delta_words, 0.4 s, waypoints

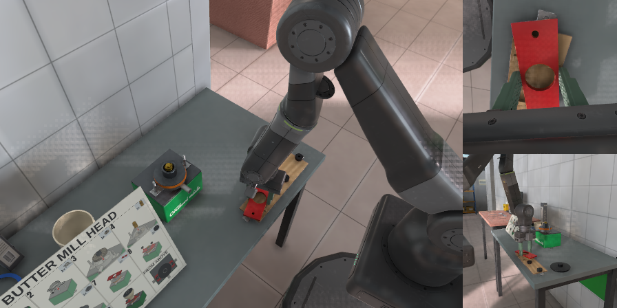R 104 843 521, 0 100 0, -93 0 36, 47. Base. Camera 868, 2 78 62, 100 -3 0

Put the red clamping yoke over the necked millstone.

R left 21 up 54 away 1 cw 2 close 19 B500500500
